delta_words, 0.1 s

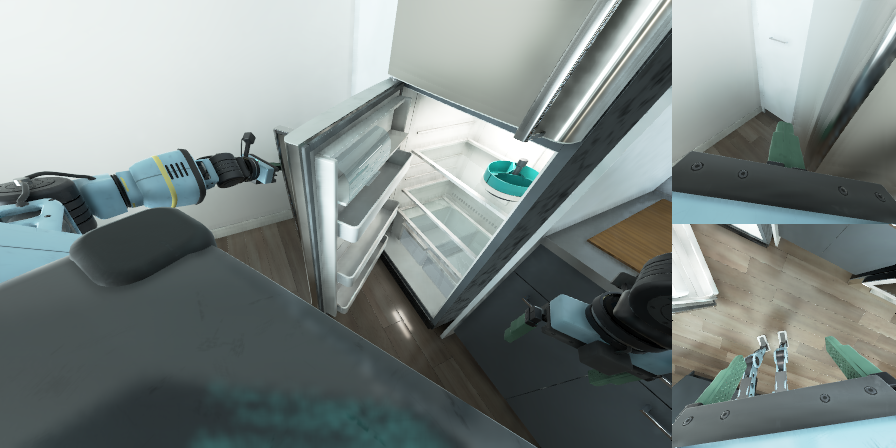R 364 422 112, 0 100 0, 85 0 -53, 110. L -188 396 669, 46 41 79, 82 14 -55, 0. Base. Head 32 45. Camera 1437, 0 71 71, 100 0 0

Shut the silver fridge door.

R right 0 L right 13 near 8 B500500500 E500500
